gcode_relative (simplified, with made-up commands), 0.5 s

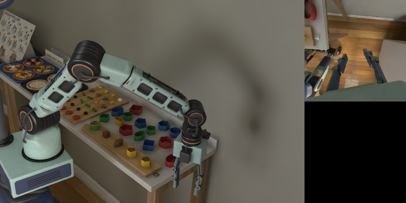R 371 -405 96, 0 0 -100, 48 -88 0, 61. Base. Camera -331 -1153 968, 52 71 -48, 82 -57 5

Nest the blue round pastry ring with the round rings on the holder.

G91 G1 X63.8 Y96.5 Z2.5 A-0.1 B-0.1 C7.9 S60.9
